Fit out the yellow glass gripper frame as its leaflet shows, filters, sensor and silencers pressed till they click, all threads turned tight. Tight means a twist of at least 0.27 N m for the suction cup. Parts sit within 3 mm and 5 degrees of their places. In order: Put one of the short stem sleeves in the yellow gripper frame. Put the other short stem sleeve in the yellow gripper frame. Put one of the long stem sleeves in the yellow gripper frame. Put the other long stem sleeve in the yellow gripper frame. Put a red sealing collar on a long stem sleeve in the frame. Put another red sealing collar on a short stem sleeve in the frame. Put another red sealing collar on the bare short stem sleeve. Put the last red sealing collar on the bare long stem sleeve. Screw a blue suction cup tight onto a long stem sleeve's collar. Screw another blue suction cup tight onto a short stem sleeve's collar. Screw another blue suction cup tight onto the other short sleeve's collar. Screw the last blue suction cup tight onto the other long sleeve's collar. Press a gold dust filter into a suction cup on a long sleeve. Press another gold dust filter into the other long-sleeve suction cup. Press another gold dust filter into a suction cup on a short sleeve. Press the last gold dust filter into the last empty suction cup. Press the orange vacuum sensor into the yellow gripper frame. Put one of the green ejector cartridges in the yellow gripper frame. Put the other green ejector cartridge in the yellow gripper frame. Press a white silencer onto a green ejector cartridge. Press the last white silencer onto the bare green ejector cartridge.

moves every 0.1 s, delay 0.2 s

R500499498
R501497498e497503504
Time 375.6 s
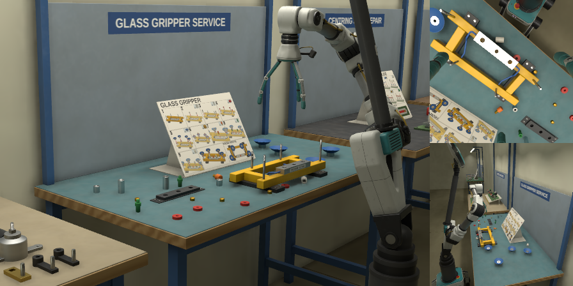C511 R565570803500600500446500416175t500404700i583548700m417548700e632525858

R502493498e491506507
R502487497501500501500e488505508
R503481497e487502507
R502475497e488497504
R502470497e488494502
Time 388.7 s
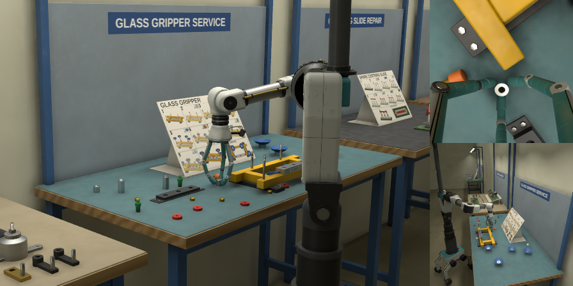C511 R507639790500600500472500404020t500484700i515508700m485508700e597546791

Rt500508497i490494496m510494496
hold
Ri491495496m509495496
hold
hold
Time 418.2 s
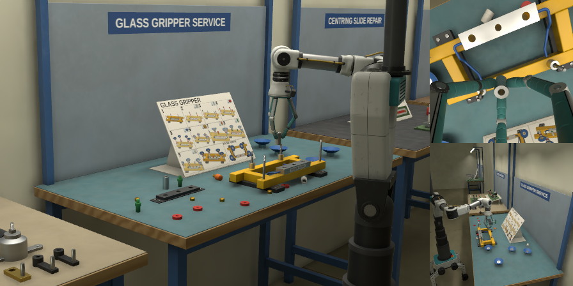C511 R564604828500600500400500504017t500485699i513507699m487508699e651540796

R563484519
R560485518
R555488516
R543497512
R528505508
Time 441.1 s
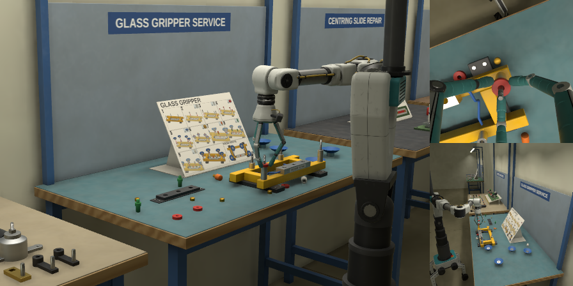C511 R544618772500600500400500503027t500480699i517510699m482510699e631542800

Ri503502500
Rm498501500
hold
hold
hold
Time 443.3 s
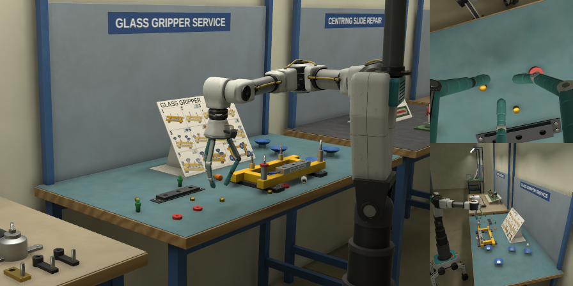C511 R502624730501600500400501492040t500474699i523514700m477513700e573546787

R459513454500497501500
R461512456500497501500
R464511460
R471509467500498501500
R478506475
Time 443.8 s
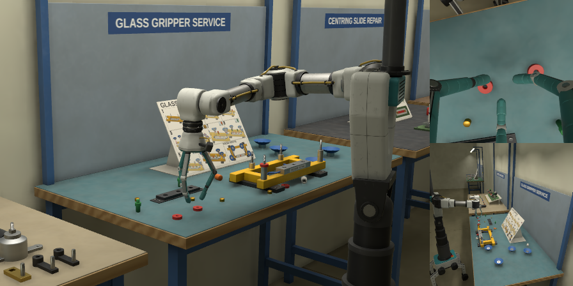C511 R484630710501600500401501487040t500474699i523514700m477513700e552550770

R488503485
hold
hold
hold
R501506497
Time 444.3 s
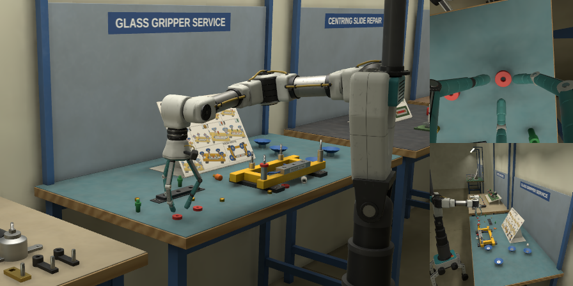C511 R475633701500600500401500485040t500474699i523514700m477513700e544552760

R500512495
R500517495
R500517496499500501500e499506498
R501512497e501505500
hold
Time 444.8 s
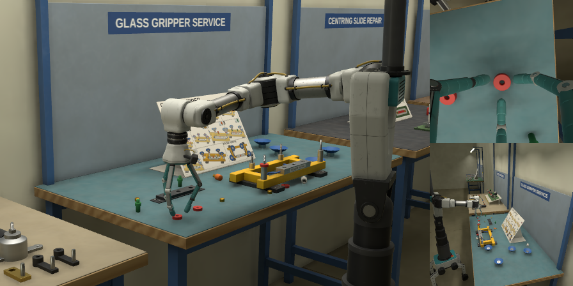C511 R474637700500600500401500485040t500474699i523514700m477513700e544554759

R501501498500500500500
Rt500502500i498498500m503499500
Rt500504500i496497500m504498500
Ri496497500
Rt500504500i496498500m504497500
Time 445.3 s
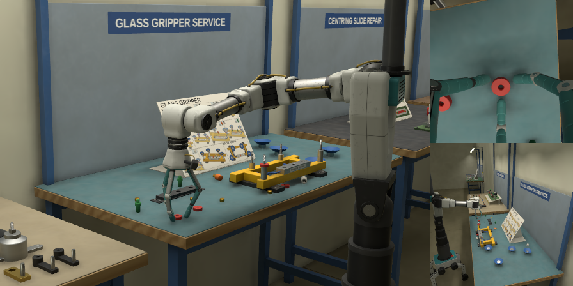C511 R474640700500600500401500485040t500474699i523513700m477513699e544555759

Rt500504500i496498500m504497500
Rt500504500i496498500m504498500
Rt500504500i496498500m504498500
Rt500502500i497498499m503498499
Rt500505498i491495497m509495497
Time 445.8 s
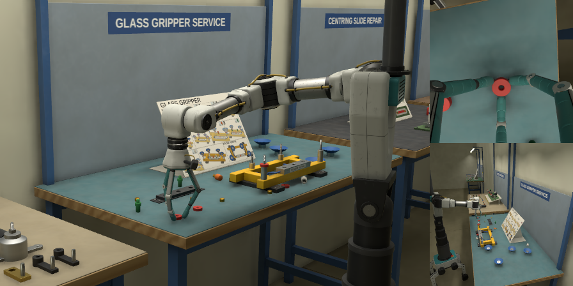C511 R474640700500600500401500485028t500480699i518510700m482510700e544555759

Rt500506498
hold
hold
R501491500
R503484503
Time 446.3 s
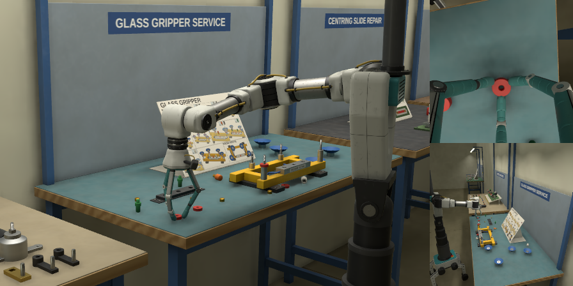C511 R475640700500600500401500485026t500481699i516510699m483510699e544555759

R509478515
R517479529
R524481544
R529483552e537490543
R532484555e542488544
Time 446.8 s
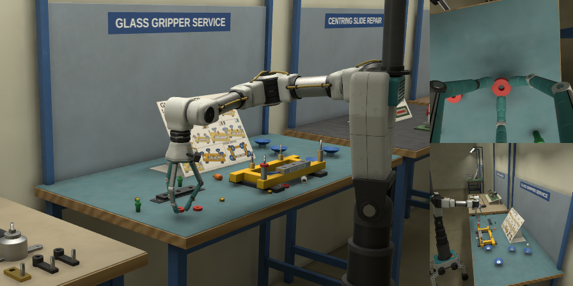C511 R477634704500600500401500485025t500481699i516510699m483510699e547553764

R533484556e545488542
R533484556e547489539
R532484556e546490534
R532485556e549490532
R532485556
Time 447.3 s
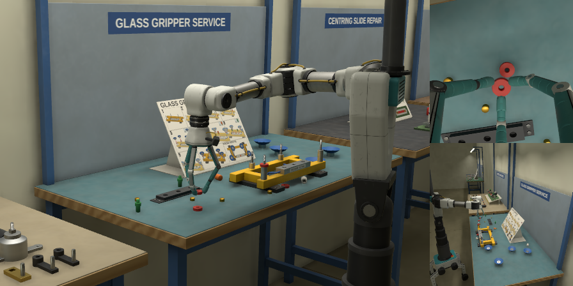C511 R491628728499600499401499485025t500481699i516510699m483510699e566548782

R533484557
R533484557
R533485557
R532485556
R532484556e550492514
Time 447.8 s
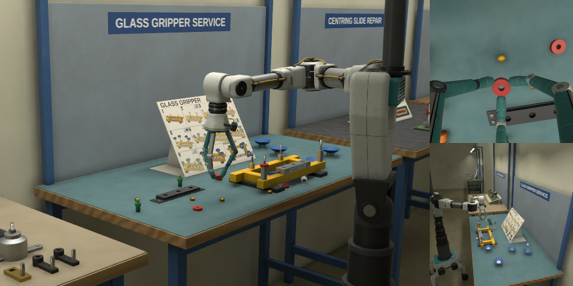C511 R505621753499600499401499485025t500481699i516510699m483510699e588544794

R532484556e548491511
R533484556
R533484557i493494497
R533484557
R532485556
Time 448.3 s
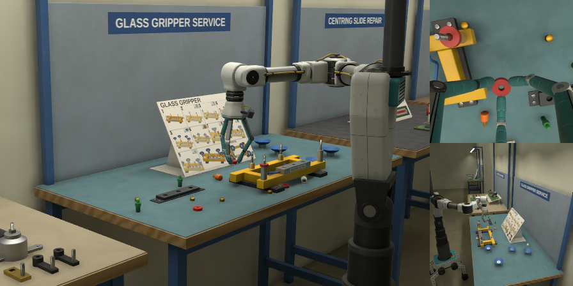C511 R519615778499600499401499485025t500481699i516510699m483510699e609541800

R531485553
R528488549
R522496537
R515505524
R507507512
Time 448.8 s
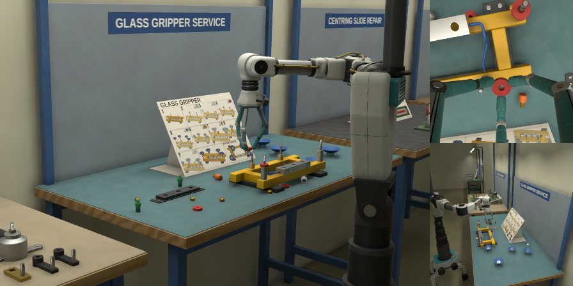C511 R533609802499600499401499485025t500481699i517509699m483510699e626540801

R503504504i492496497
hold
hold
hold
R500502498501500500500
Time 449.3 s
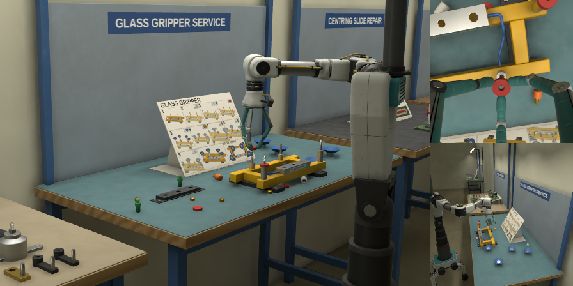C511 R537611809500600499401500485025t500481699i516509699m483510699e629541800

R499506498
R499509498501500500500
R500511498e501500500
R501516499
R501520499
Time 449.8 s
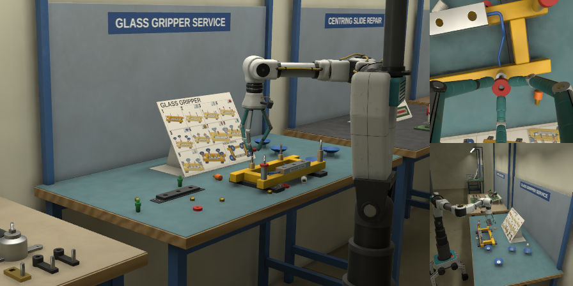C511 R537613809500600500401500485025t500481699i516509699m483510699e629541800

R501522499
R500520498t500504499i495496499m506496498
R500512498t500501500i498499500m502499500
Rt500499500i501500500m499500500
R501501499t500499500i501501500m499501500
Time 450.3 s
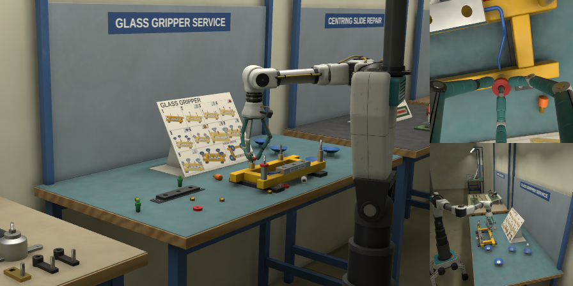C511 R537622809500600500401500485025t500481699i516509699m483510699e628543800

Rt500498500i501501500m498501500
Rt500498500i502501500m498501500
Rt500497500i502501500m498501500
Ri503501500m498501500
Rt500498500i502501500m499501500
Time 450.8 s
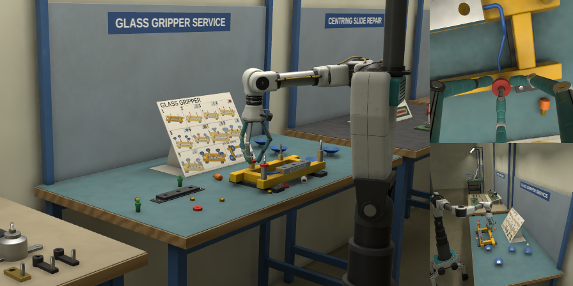C511 R537624809500600501401500485031t500478699i519511699m480511700e628543800

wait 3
R500488497
R497480493
R490480480
R483487465t500498500i502502500m498502500
R477497453
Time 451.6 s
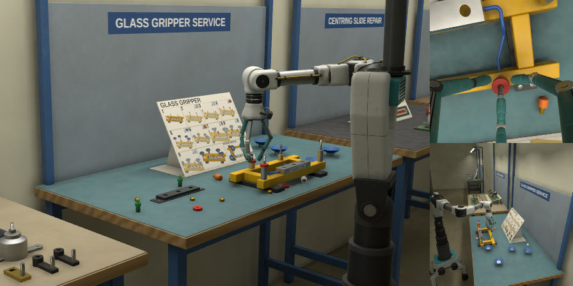C511 R536621809500600501401500485036t500475699i521512699m479512700e628542800

R473504446i502501500m498501500e472499500
R472508444e466502498
R471509443e464503497
R472509443e461506495
R472510443e461506494
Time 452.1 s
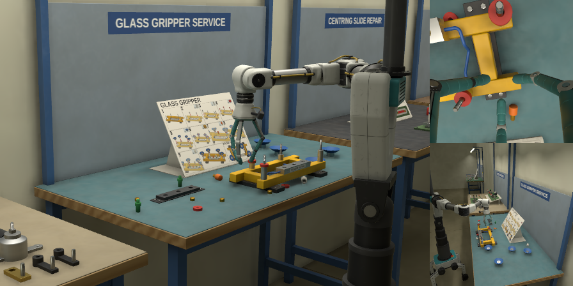C511 R526620790500600501401500485040t500473699i523513699m477513700e617542800

R472510444e459505492
R472510444
R471509443
R471509443
R472509443
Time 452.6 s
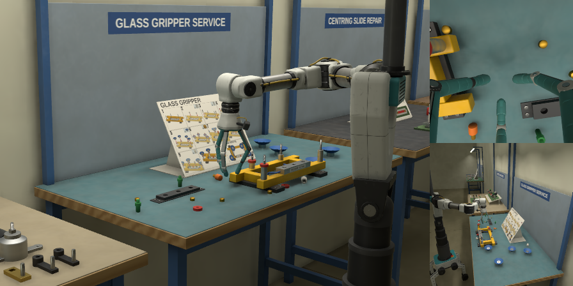C511 R513625767500600501401500485040t500473699i523513699m477513700e599544798

R472509444
R472510444e457507478
R472510444
R473509447
R476508451
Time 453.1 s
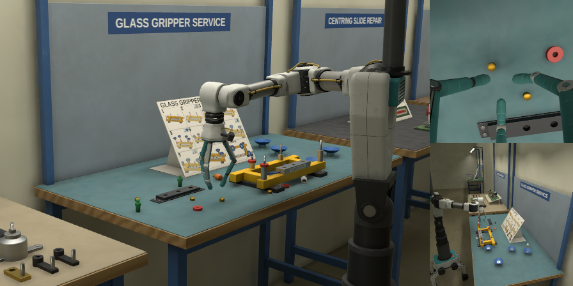C511 R500629743500600501401500485040t500473699i523513699m477513700e578548789

R481506461
R486504470
R492502482
hold
hold
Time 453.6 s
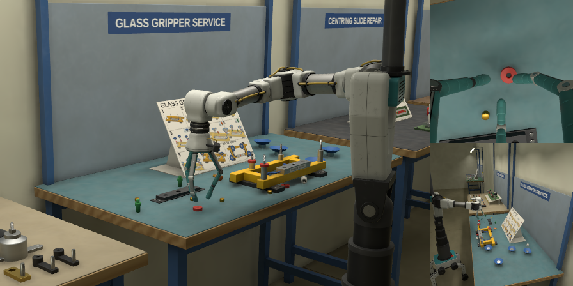C511 R490633724500600501401500485040t500473699i523513699m477513700e562551779

hold
R502506497499500500500
R502512495
R503518495
R502517496e500506499
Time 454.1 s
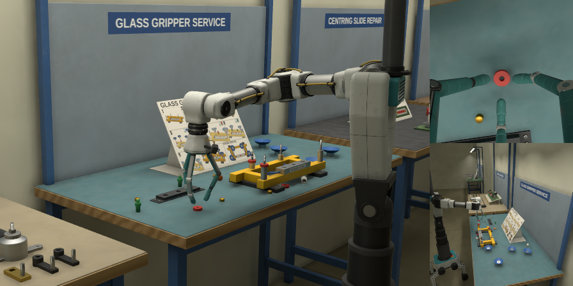C511 R489634722500600500401500485040t500473699i523513699m477513700e561552778

R502512497
hold
R500501499
Rt500502500i498499500m503499500
Rt500505500i496498500m505498500
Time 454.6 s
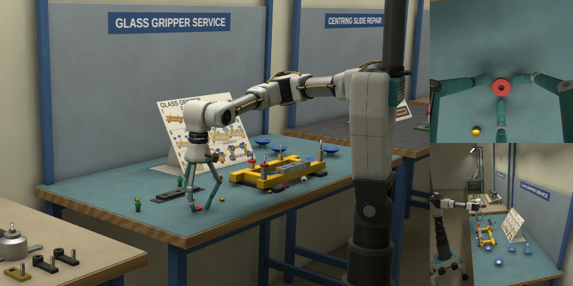C511 R489640721500600500401500485040t500473699i523513699m477513700e561554777

hold
Rt500505500i496498500m504498500
Rt500505500i496498500m504498500
Ri496498500m504498500
Rt500505500i496498500m504498500
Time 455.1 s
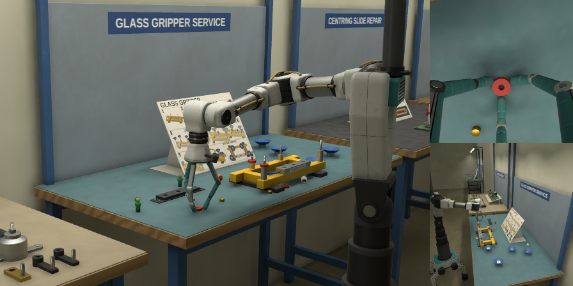C511 R489640721500600500401500485030t500480699i519511699m481511699e561554777

Rt500502499i498498499m502498499
Rt500506498i492495497m508495497
Ri491494497m509494497
Rt500506498m508495497
Ri492495498
hold
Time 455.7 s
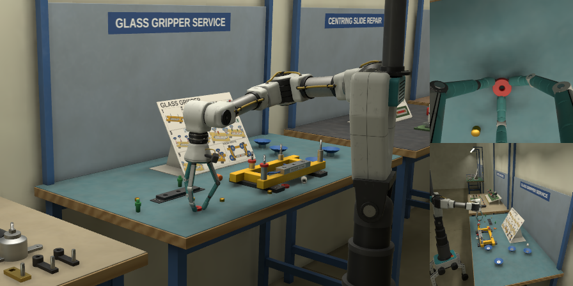C511 R489640721500600500401500485025t500482699i517510699m483510699e561554777

hold
R501491499
R502482501
R507472510
R514468521
R523471536
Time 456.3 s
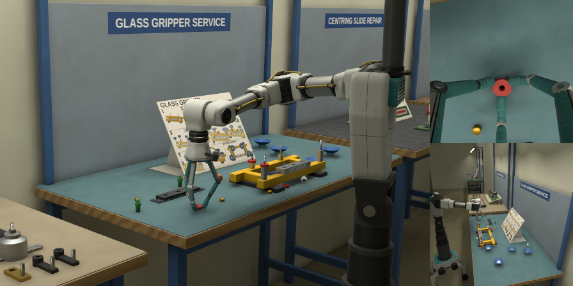C511 R490638721500600500401500485025t500482699i517510699m483510699e561554778

R530477547
R535482554e552488533
R536483556e555488531
R536484556e553488526
R536485555
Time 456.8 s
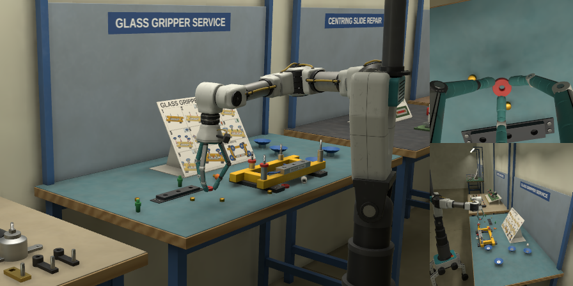C511 R499627737499600500401499485025t500482699i517510699m483510699e576548788

R535484555
R535484555
R535485556
R536485556
R536484556e551491507
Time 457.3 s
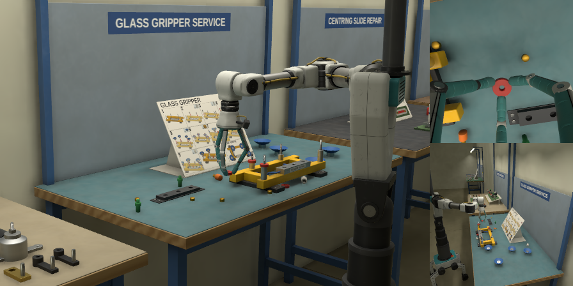C511 R515621761499600499401499485025t500482699i517510699m483510699e600544798

R536484555
R535484555
R535485556
R535484556
R536484556
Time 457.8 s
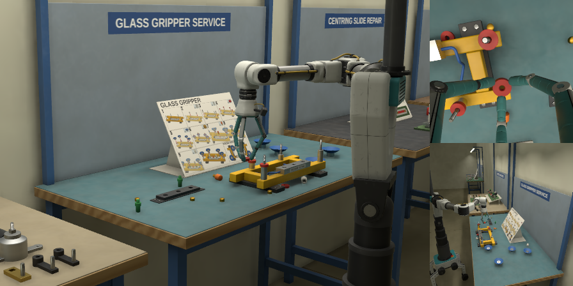C511 R531615786500600499401499485025t500482699i517510699m483510699e622541801

R536484556i491496497m507496498
R536484556
R536484555
R536484555
R536485555
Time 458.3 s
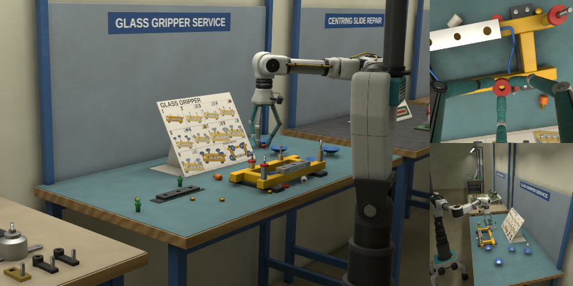C511 R546608811500600499401499485025t500482699i517510699m483510699e638540799

R535487555
R533498551
R528510544
R519520529
R511523515
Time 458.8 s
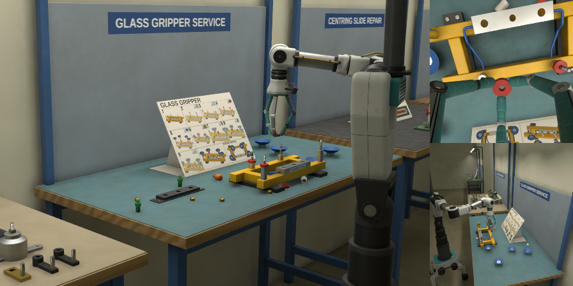C511 R562604835500600499401499485025t500482699i517510699m483510699e646540798

R504516504
hold
hold
Ri492494497
hold
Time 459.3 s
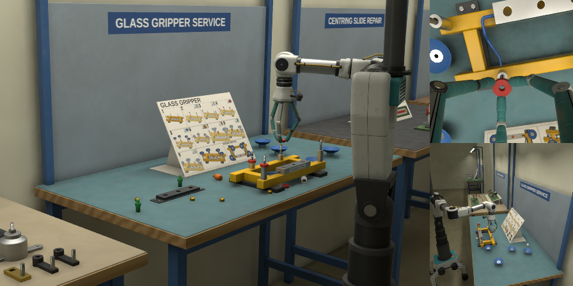C511 R567611843500600499401500485025t500482699i517510699m483510699e647541797

hold
R500502498
R499506498
R499509498
R500510498
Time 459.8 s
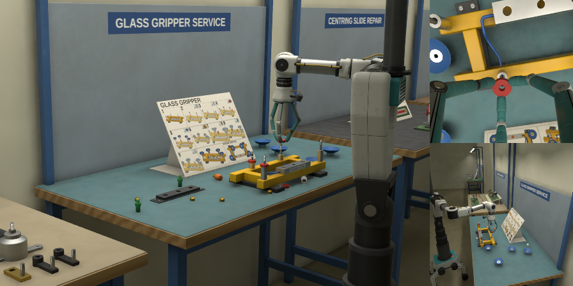C511 R567612843500600500401500485025t500482699i517510699m483510699e647541797

R501515498
R501520499
R501522499
R500520499t500504499i493497498m506496499
R500513498t500501500i498499500m502499500
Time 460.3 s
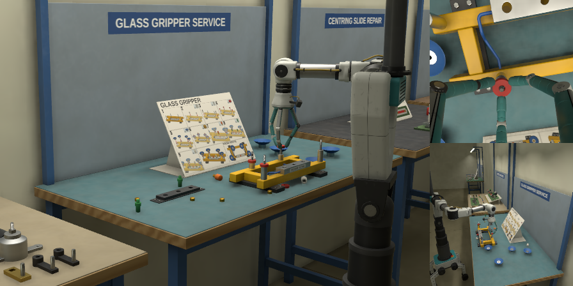C511 R567618843500600500401500485025t500482699i517510699m483510699e647542797

R500506498t500499500i501500500m499500500
Rt500499500i501500500m499501500
Rt500498500i502501500m498501500
Rt500498500i502501500m498501500
Rt500497500i503502500m498502500
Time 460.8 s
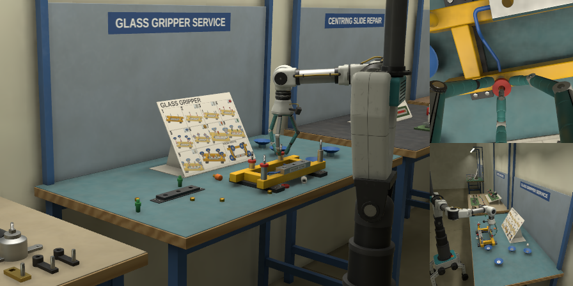C511 R566624843500600500401500485028t500481699i518510699m482510699e647542797

Rt500496500
Rm499501500
hold
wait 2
R501488499
R501476499
